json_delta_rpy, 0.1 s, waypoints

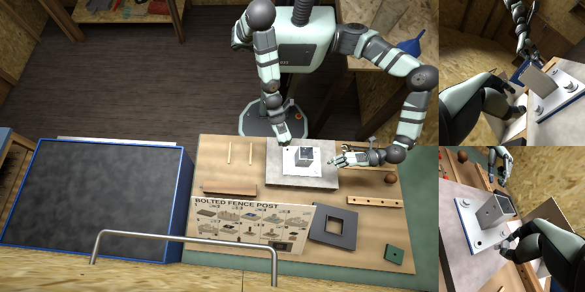R 463 -25 164, 10 4 -99, 89 45 11, 6, tips 13 25 104, 15 49 105, 6 37 53, -9 36 47. L 537 170 162, 11 -61 -79, -13 78 -62, 20, tips 13 -17 105, 13 -62 105, 6 -37 63, -8 -34 56. Base. Camera 889 -161 1136, -38 -12 -92, -10 99 -9

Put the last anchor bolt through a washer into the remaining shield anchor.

{"right": {"position": {"x": -11.4, "y": 13.9, "z": -10.0}, "rotation": {"roll": 1.6, "pitch": -3.4, "yaw": -3.5}, "grip": 0.00, "thumb": {"thumb_x": 3.0, "thumb_y": 16.0, "thumb_z": -5.0}, "index": {"index_x": 1.4, "index_y": -14.8, "index_z": -6.0}, "middle": {"middle_x": 0.0, "middle_y": 0.0, "middle_z": -0.1}, "ring": {"ring_x": 0.0, "ring_y": 0.0, "ring_z": -0.1}}, "left": {"position": {"x": 0.5, "y": 0.1, "z": -0.5}, "rotation": {"roll": 0.2, "pitch": 0.2, "yaw": -0.1}, "grip": 0.26, "thumb": {"thumb_x": -0.1, "thumb_y": -0.1, "thumb_z": 0.0}, "index": {"index_x": 0.0, "index_y": -0.4, "index_z": 0.2}, "middle": {"middle_x": 0.0, "middle_y": -0.1, "middle_z": -0.3}, "ring": {"ring_x": 0.0, "ring_y": 0.0, "ring_z": 0.1}}, "base": {"forward": 0.0, "left": -0.1, "turn_left": 0.0}}
